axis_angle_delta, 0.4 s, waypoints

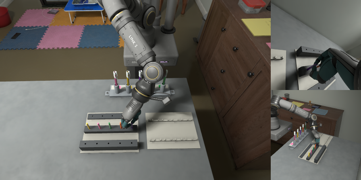R 564 -58 48, 7 -7 -100, 67 -74 10, 0, tips 14 30 90, 16 45 92, 5 36 60. Base. Camera 839 -30 602, -62 -1 -79, 0 100 -2

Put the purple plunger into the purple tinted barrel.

position: 0.0 0.0 0.9; thumb: 0.0 0.2 -0.1; index: 0.0 -0.2 -0.1; middle: 0.0 0.0 -0.1
base: 0.0 0.0 0.0
